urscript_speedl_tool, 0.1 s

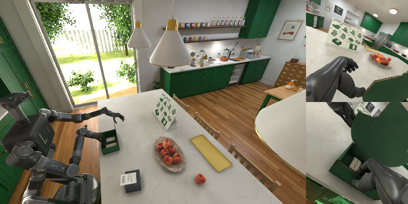R -527 988 882, 13 99 4, 92 -13 36, 0, tips 15 39 124, 20 52 124, 4 52 125, -12 52 122, -28 53 109. L -380 910 1082, 47 46 -76, -87 10 -48, 63, tips 15 -8 124, 21 -86 125, 4 -85 126, -12 -86 122, -27 -89 109. Base. Camera 1042, -1 53 85, 100 1 0

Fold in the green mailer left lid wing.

speedl(in_tool([0.000, -0.008, 0.040, 0.00, 0.00, 0.00]), a=5) # right
rq_move(255) # right
set_thumb([0.000, 0.000, 0.000]) # right
set_index([0.000, 0.000, 0.000]) # right
set_middle([0.000, 0.000, 0.000]) # right
set_ring([0.000, 0.000, 0.000]) # right
set_little([0.000, 0.000, 0.000]) # right
speedl(in_tool([0.000, 0.024, -0.010, 0.00, 0.00, 0.00]), a=5) # left
rq_move(87) # left
set_thumb([0.000, 0.000, 0.000]) # left
set_index([0.000, 0.000, 0.000]) # left
set_middle([0.000, 0.000, 0.000]) # left
set_ring([0.000, 0.000, 0.000]) # left
set_little([0.000, 0.000, 0.000]) # left
set_base([0.000, 0.000, 0.00])
